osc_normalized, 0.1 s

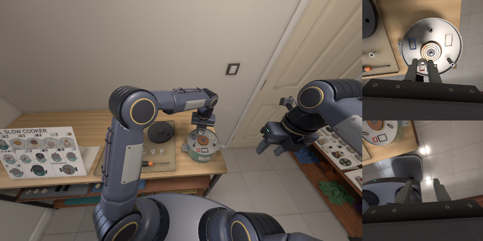R 282 -264 1222, 0 0 -100, 0 -100 0, 48. L 469 -54 1060, 0 1 -100, -6 -100 -1, 22. Base. Camera 51 7 1593, 67 8 -74, 11 -99 0

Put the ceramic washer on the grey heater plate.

[0.000, -0.003, -0.001, 0.000, 0.000, 0.000, 0.13, -0.001, -0.032, -0.033, 0.000, 0.000, 0.000, 0.78, 0.000, 0.000, 0.000]
